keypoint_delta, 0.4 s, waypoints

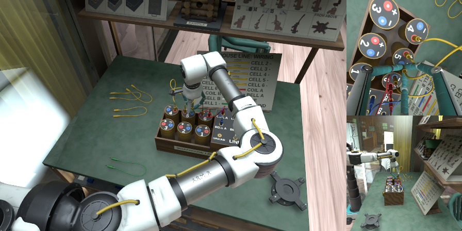R 59 799 672, 3 97 22, 30 -22 93, 7, tips 0 -11 198, 8 3 199, -9 6 199. Base. Camera 992, -3 78 62, 100 3 0

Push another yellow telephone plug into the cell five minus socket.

R500514500503499506498502493t500507498i488495495m512493495 B500500500
